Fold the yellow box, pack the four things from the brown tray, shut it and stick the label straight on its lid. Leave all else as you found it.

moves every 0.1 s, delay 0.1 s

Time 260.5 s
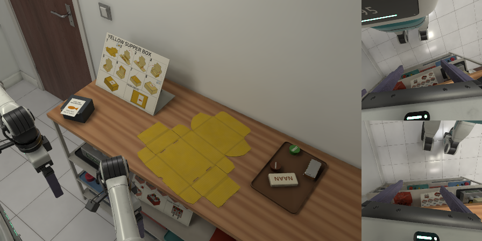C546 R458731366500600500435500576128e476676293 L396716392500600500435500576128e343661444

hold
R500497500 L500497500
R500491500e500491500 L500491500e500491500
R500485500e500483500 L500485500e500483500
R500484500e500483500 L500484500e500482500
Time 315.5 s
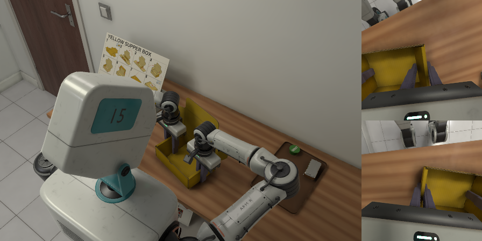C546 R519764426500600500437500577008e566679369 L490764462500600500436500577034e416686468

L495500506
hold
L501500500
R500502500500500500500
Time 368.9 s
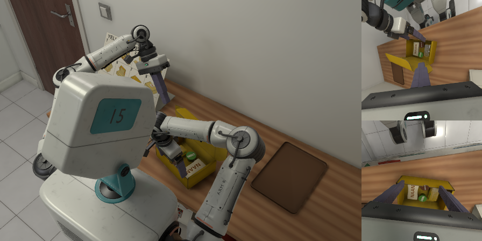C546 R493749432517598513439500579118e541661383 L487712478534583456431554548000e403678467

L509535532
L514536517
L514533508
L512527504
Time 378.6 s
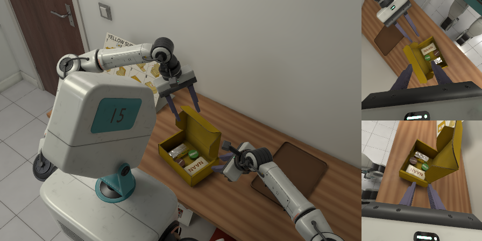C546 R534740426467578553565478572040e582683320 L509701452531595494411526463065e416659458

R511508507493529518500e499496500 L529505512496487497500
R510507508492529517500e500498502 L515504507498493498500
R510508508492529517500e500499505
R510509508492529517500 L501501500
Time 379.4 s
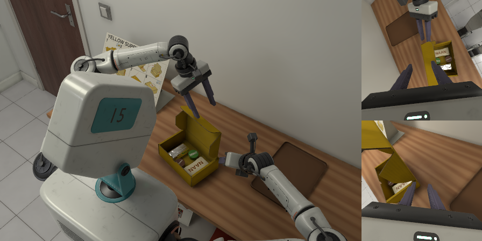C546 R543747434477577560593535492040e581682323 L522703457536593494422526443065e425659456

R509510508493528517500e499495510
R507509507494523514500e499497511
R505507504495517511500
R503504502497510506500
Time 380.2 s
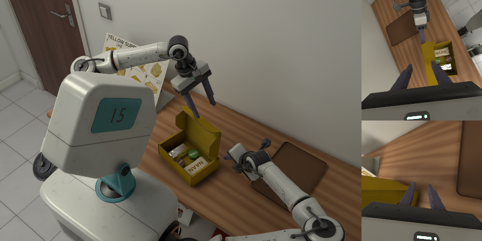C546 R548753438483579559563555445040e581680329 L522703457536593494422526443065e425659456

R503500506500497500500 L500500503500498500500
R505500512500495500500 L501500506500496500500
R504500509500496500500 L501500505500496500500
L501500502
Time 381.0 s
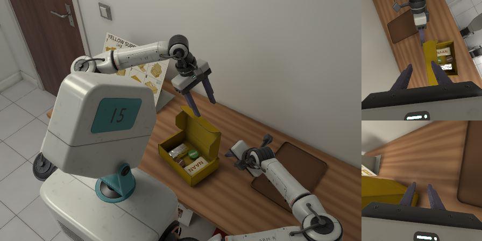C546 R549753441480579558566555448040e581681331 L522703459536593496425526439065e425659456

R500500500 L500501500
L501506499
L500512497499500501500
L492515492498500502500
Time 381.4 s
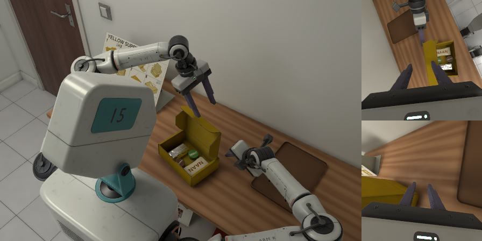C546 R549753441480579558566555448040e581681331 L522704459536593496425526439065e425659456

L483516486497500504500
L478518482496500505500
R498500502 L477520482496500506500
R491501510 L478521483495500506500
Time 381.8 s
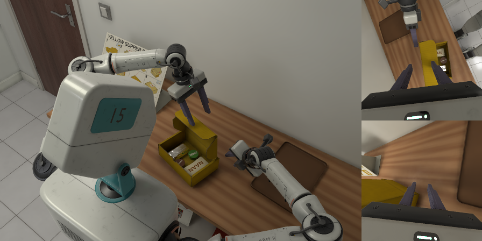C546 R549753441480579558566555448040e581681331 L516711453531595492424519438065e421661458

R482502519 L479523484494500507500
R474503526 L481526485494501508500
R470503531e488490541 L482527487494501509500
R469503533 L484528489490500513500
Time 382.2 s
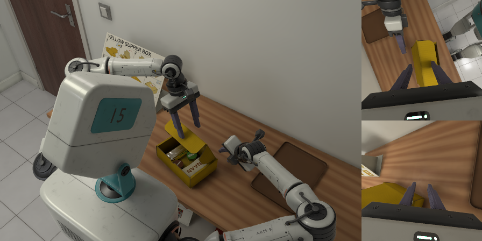C546 R542753448480579558566555448040e579680341 L507721446521596484422506437065e418665461

R469502533 L487528490488500515500
R475503527 L491524493496500506500e502509503
R482501519 L494517495504500495500e482500504
R490500510501500499500 L496509497505500493500e483498503
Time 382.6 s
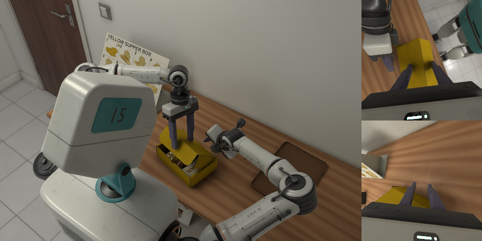C546 R529755462480579557566554448040e572677359 L501732441506596472423487438065e422670462

R497501503
R500500500 L501501501
hold
hold
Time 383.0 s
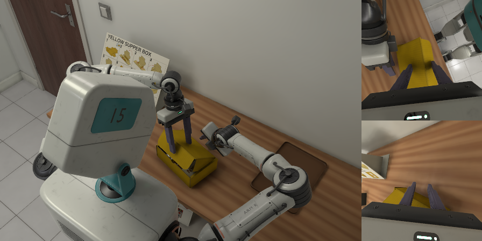C546 R526755465481579558566554448040e570677362 L500734440512596476422494437065e417669463

hold
R496501497
R492502495 L500501500501500499488
R490503494500499501500 L499502500506499493500
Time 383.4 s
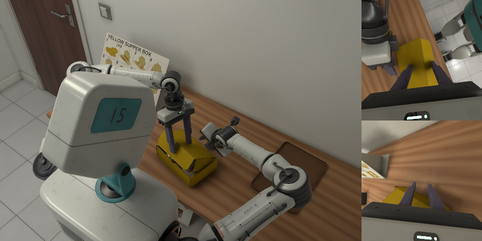C546 R525755464481579558566554448040e570677362 L500735440512596476422494437065e417669463

R490502494 L499503499510498488479
R494501496 L500502499508499489500
L501502500505500493500
L503502502504500495500
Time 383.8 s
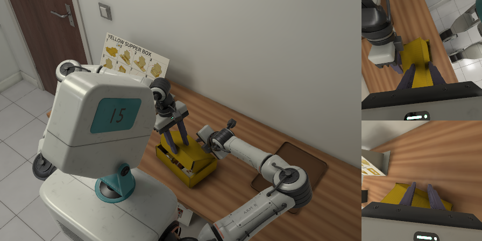C546 R521756462480579558566555449040e570676361 L500735440527596488424513437045e409668463

L503502502504500495497
L501504501504500494500
L499507500505500494503
L499508500506500493500
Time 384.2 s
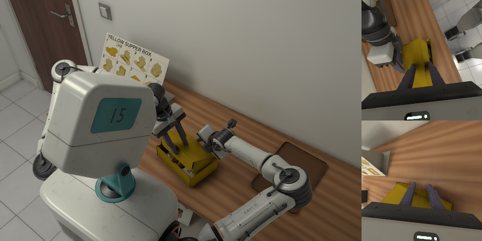C546 R522756462480579558566555449040e570676361 L500737440534594494425523438042e405668464

L499508499506500493500e489498499
R498501499 L499508499505500494500
L498508499504500495528
L497506497500500500500
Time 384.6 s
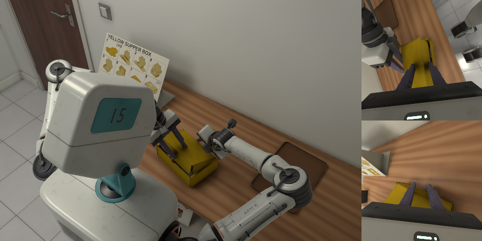C546 R522756462480579558566555449040e570676361 L499740439543590502428535440056e400668463

L494505496495500506500
L494504495492500509500
L493505494492500510500
L494511494494500508500
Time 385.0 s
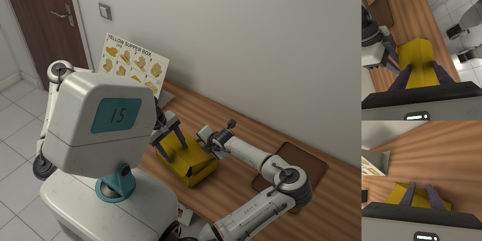C546 R521756462480579558566555449040e570676361 L496742437535593495426525438072e401669464

L496517496496500506500
L498519497496500504500
L500516498497500503500
L500509499
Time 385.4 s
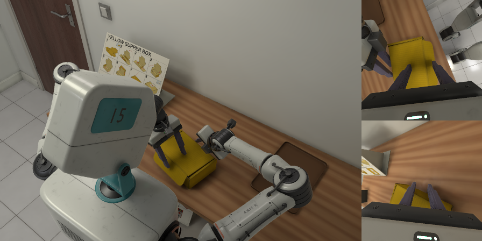C546 R521756462480579558566555449040e570676361 L495748436528595489424515436071e405672465

L500507500
hold
hold
hold
hold
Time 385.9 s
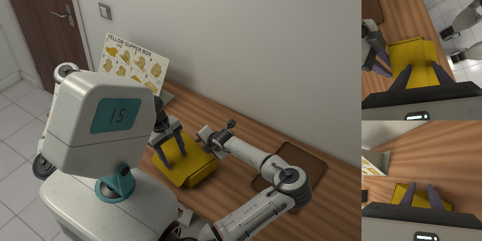C546 R521756461480579558566555449040e570676361 L495748436528595490424516436071e405672465

R501501501
hold
hold
hold
L500499501500500501500e501496499
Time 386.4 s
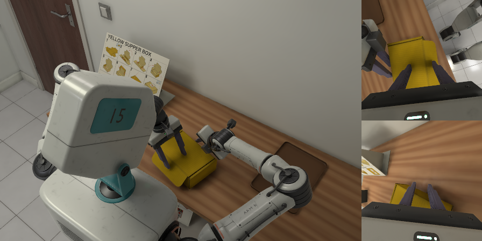C546 R521756462480579558566555449040e570676361 L495748436528595490424516436071e405672465

L501491502501500499500e498493497
L503483502501500497500e495492497
L503480502501500497500
L504482503500501500500
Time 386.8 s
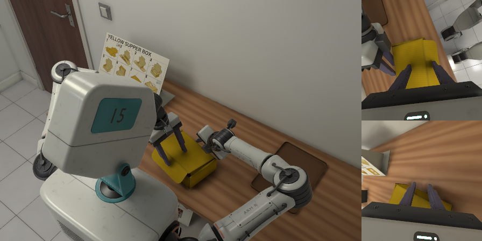C546 R521756462480579558566555449040e570676361 L496743436531595492425519437071e404670464

L505484505499501502500
L506485505498500503500
L505487504497500503500
L503493502
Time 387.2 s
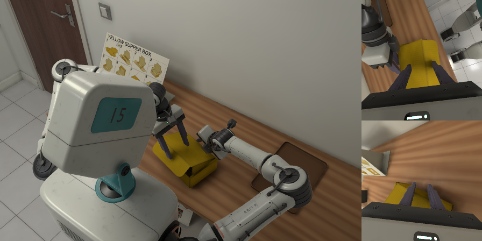C546 R522756462480579558566555449040e570676361 L498736438528596489424515437071e406667463

L501498501
L501500501
hold
hold
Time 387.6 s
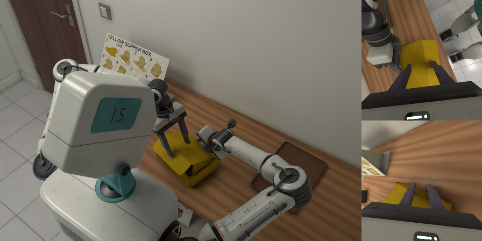C546 R522756462480579558566555449040e570676361 L498735439527596488424514437071e407667463

hold
hold
L500500501497499505493
L500500501493499510500
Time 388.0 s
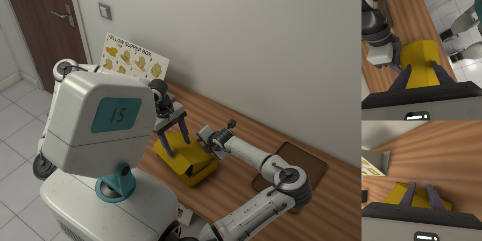C546 R522756462480579558566555449040e570676361 L498735439526596488424512437071e407667463

L501500500492500510500
L501499500493500508500
L501499500496500505500
L501500500
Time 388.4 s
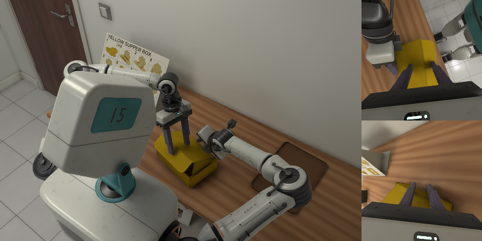C546 R522756462480579558566555449040e570676361 L499735439512596477424494436064e415669463

hold
hold
hold
hold
L501501501503500496494
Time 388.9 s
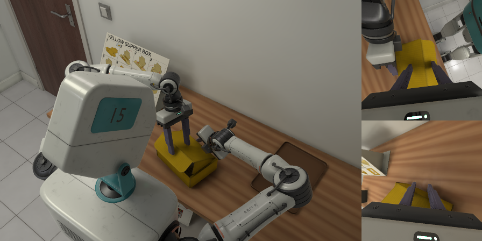C546 R522756462480579558566555449040e570676361 L499735439512596476423494436064e416669463

L503502502506500493476
R500500500 L504502504508500490500
L505503504509500488500
R500500500 L504502504508500489500e483495499
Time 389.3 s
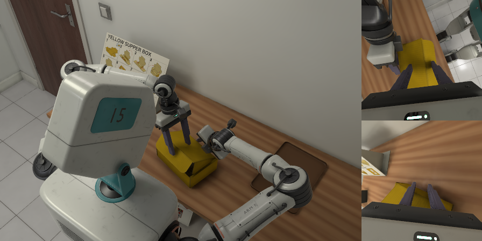C546 R522756462480579558566555449040e570676361 L500735440521597484423506436065e411668463

L504502504507500491500
L502505502507500492500
L500507501506500493500
L499508500506500493500
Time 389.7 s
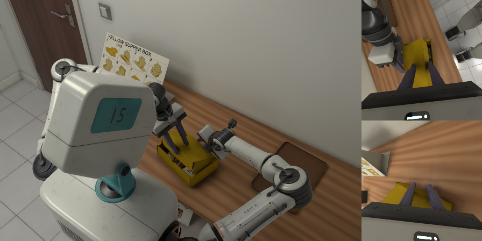C546 R522756462480579558566555448040e570676361 L500737440534594495425524438041e405666463

L499509500506500493500
L499509500506500493500
L498508499504500494530
L496506497499500501500
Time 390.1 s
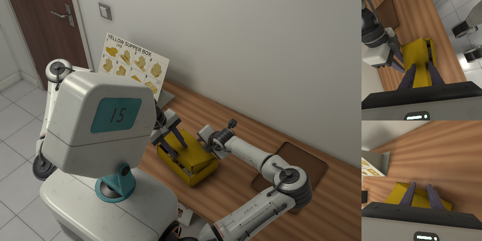C546 R522756462480579558566555448040e570676361 L499740440543590503428537440041e400667463

L495505496494500507500
L494504495492500510500
L492504494492500510500
L494510495494500508500
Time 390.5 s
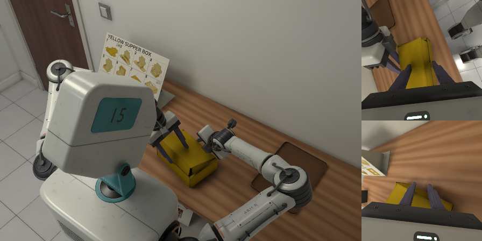C546 R522756462479579558566555449040e570676361 L497742438537593497426528438071e402668464

L496517496496500506500
L498518497497500504500e508504501
L500516498497500503500
L500509499
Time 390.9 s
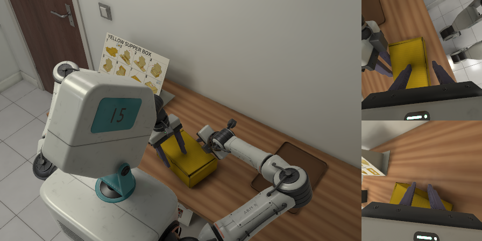C546 R522756462480579558566555449040e570676361 L495748436528595490424516437071e405670464

hold
hold
R507496502500495497460 L496489505501499500487
R514492503501489494500 L492478513503498499500
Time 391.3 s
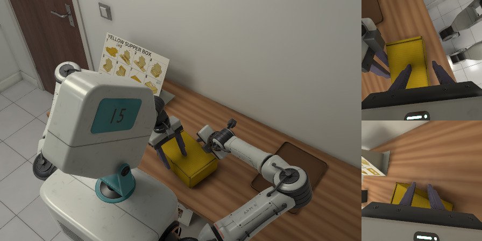C546 R522756462480579558566555449040e570676361 L496750436528596489424515437071e406671465

R515490498503481491500 L484480528507496497500
R514492492504474487500 L475490542510493496500
R513493490505471486500 L471495549511492495500e456502494
R513493491505470486500 L471495549512492495500
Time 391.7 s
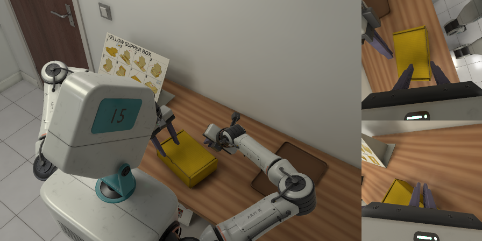C546 R528752461475580555584546472000e573679357 L488742448532595501429524434058e394669463

R514493490505470485500 L471494549513492495500
R515493490505470485500 L470495549513492496500
R514493490505470485500 L470494549512492496500
R514493490505471485500 L471494549512492495500
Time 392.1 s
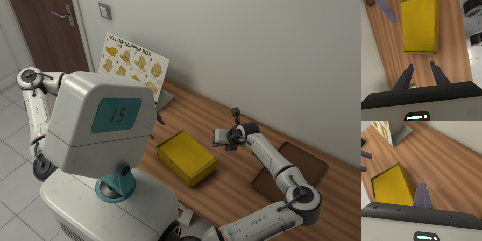C546 R534749456469582548595526517000e576684352 L475740470538590522440542432058e374674459

R514493490504471485500 L470494549513492495500e467517485
R515493490504470485500 L470494549513492495500e470516484
R515493490505470485500 L471493548512492495500
R515493490505471485500 L470493548512492495500
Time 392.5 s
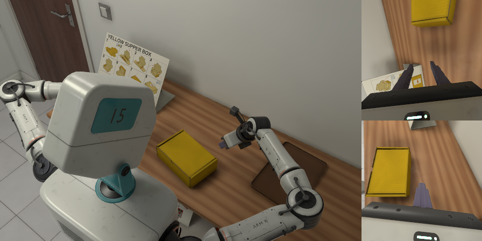C546 R541745452468586540581503559000e577685351 L461737491541580543452559435058e359682452

R515494490504471485500e499495500 L469493548512492495500
R515493490504471486500e499494500 L470493547512492496500
R516493490504470486500e500497498 L475494540511493497500
R517493490505470485500e500496498 L481495530508495497500
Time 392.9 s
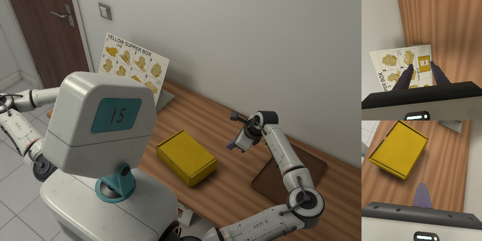C546 R547742448471590533545482587000e577684351 L447734513540568562465573442058e350691445

R517493490505471485500 L489498516504497498500
R516492490504471485500 L496499505
R516492491504471485500
R516493492504472486500
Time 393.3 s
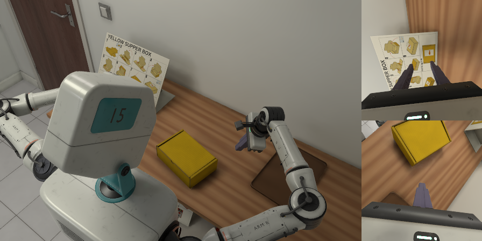C546 R555739443478593528497470595000e577682349 L442733521539562568470579446058e348693443

R513495493504476488500
R510496495503482491500
R505498497501491495500
hold
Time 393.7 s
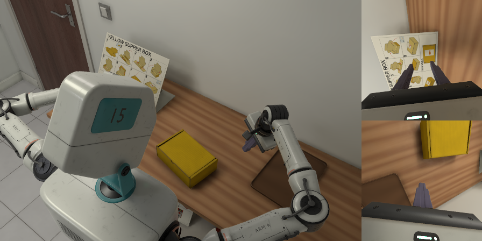C546 R561736440485595528458469585000e578682347 L442733521538562569470579446058e348693443

R500500500500500500500
hold
B499500501
B491500508
B477500522
